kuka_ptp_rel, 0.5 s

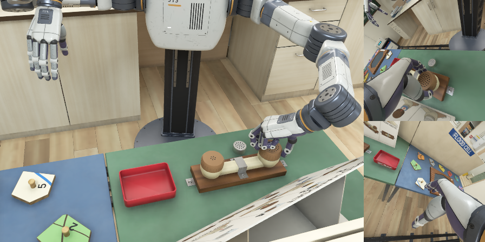R joints 92 74 -61 119 -100 90 -138, 486 -333 224, 0 0 -100, 100 0 0, 96, tips 15 -12 123, 21 106 124, 4 106 125, -13 107 122, -28 104 102. L joints 89 33 -85 50 123 -98 -95, 619 234 78, 0 1 -100, 42 91 0, 53, tips 15 -12 124, 24 -80 125, 6 -80 125, -10 -40 66, -21 -40 59. Torso joints 558. Camera 1240 -24 701, -75 2 -66, -1 100 5

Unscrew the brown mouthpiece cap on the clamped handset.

R: PTP_REL {A1 0.52, A2 -0.04, A3 -0.43, A4 -0.29, A5 0.18, A6 -0.01, A7 -0.16}
L: PTP_REL {A1 2.83, A2 16.00, A3 -5.52, A4 27.66, A5 -7.74, A6 33.21, A7 49.09}
L: GRIP(35.1)
L: SET_thumb({thumb_x 2.2, thumb_y -29.0, thumb_z -12.2})
L: SET_index({index_x -1.6, index_y 17.2, index_z -4.3})
L: SET_middle({middle_x -0.4, middle_y 17.1, middle_z -5.6})
L: SET_ring({ring_x 0.1, ring_y 0.0, ring_z -4.8})
L: SET_little({little_x 0.8, little_y -1.0, little_z -4.3})
SET_torso({t1 -1.7})
